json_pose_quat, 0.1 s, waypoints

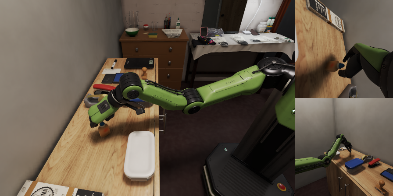R 672 -524 881, -5 -50 -87, 99 -11 0, 19, tips 15 23 124, 15 71 125, 6 43 74, -10 40 66. Camera 795 -100 1327, -51 -58 -64, -74 67 -3
{"arm": {"position": [0.672, -0.524, 0.881], "rotation": [0.173, 0.720, 0.643, -0.192], "gripper": 0.019, "thumb": [0.015, 0.023, 0.124], "index": [0.015, 0.071, 0.125], "middle": [0.006, 0.043, 0.074], "ring": [-0.010, 0.040, 0.066]}}

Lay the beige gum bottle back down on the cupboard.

{"arm": {"position": [0.672, -0.524, 0.879], "rotation": [0.173, 0.723, 0.642, -0.186], "index": [0.015, 0.070, 0.125], "middle": [0.006, 0.043, 0.075]}}
